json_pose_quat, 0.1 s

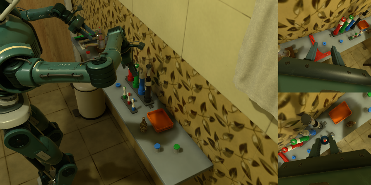R 511 -215 229, 31 -15 -94, -46 -89 -1, 25. L 459 192 225, 62 -45 -65, -59 -81 0, 40. Camera 48 -1097 1003, 36 65 -67, 88 -48 0
{"right": {"position": [0.511, -0.215, 0.229], "rotation": [0.037, 0.957, -0.232, 0.172], "gripper": 0.025}, "left": {"position": [0.459, 0.192, 0.225], "rotation": [0.129, 0.862, -0.283, 0.401], "gripper": 0.040}}

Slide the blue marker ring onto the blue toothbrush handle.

{"right": {"position": [0.527, -0.189, 0.225], "rotation": [0.051, 0.934, -0.310, 0.169], "gripper": 0.000}, "left": {"position": [0.460, 0.192, 0.225]}}
